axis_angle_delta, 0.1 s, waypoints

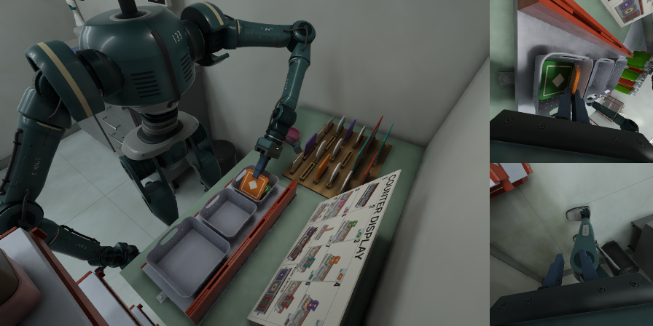R 114 -315 565, -7 41 -91, -100 2 8, 30. L 369 97 914, 5 -70 -71, 7 -71 70, 5. Base. Camera 715 -307 1509, -50 50 -71, 73 68 -3

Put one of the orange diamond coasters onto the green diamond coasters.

right position: 0.0 0.0 0.0
left position: 0.0 0.0 0.0; rotation: 0.86 0.46 0.23 0.3; gripper: 0.0
base: 0.0 0.0 0.0
